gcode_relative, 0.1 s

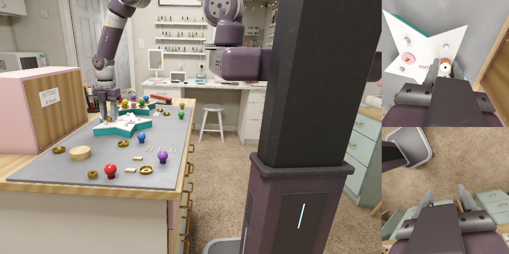R 349 -257 178, 0 0 -100, 98 -22 0, 63. L 253 597 62, 0 0 -100, 24 97 0, 33. Base. Camera -646 351 348, 93 -10 -35, -10 -100 2

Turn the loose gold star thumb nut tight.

G4 P0
